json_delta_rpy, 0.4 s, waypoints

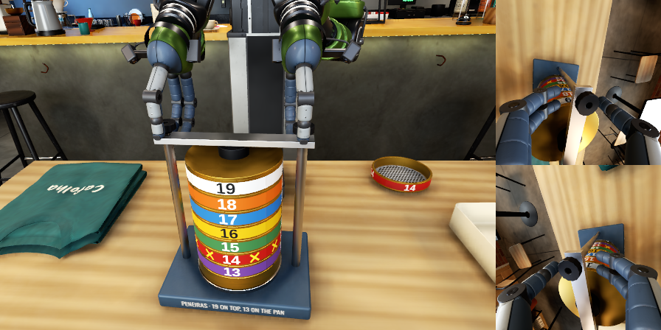R 569 -104 295, 36 -3 -93, -93 9 -36, 53, tips 0 -36 146, 12 34 147, -12 34 147. L 570 99 294, 35 3 -93, 93 7 36, 53, tips 0 36 146, 12 -34 147, -12 -34 147. Base. Camera 1022 82 485, -87 -12 -48, -12 99 -3

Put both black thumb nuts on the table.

{"right": {"position": {"x": 0.2, "y": 0.5, "z": 2.1}, "rotation": {"roll": 0.2, "pitch": 2.6, "yaw": -1.0}, "grip": 0.43, "thumb": {"thumb_x": 0.0, "thumb_y": 0.4, "thumb_z": 0.0}, "index": {"index_x": 0.0, "index_y": -0.1, "index_z": 0.1}, "middle": {"middle_x": 0.0, "middle_y": -0.1, "middle_z": 0.1}}, "left": {"position": {"x": 1.1, "y": 1.8, "z": 2.2}, "rotation": {"roll": -0.2, "pitch": 2.6, "yaw": 1.0}, "thumb": {"thumb_x": 0.0, "thumb_y": -1.1, "thumb_z": -0.1}, "index": {"index_x": 0.0, "index_y": -0.3, "index_z": 0.0}, "middle": {"middle_x": 0.0, "middle_y": -0.3, "middle_z": 0.0}}, "base": {"forward": 0.1, "left": -0.1, "turn_left": 0.0}}
